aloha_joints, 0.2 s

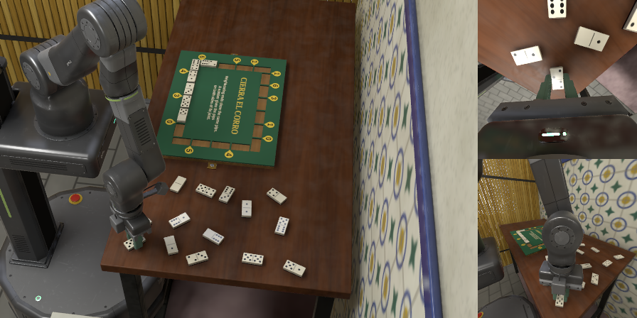R joints 40 52 111 0 17 -84, 302 -285 19, 0 0 -100, 70 -72 0, 23. Torso joints 480. Base. Camera 658 -1175 1373, -8 66 -75, 99 13 1
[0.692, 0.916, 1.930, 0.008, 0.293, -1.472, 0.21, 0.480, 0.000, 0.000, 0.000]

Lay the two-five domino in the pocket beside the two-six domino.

[0.692, 0.907, 1.933, 0.008, 0.299, -1.471, 0.14, 0.480, 0.000, 0.000, 0.000]
